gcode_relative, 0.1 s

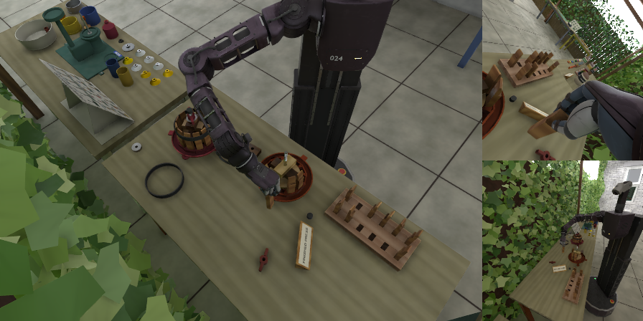R 467 -215 232, 13 9 -99, 36 92 14, 4, tips 13 31 104, 19 47 105, 5 47 105, -8 34 48, -18 34 44. Base. Camera 916 -205 1082, -54 -10 -83, -9 99 -7

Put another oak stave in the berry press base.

G91 G1 X-20.9 Y-17.7 Z-4.3 A0.5 B-0.4 C1.5 S0.0
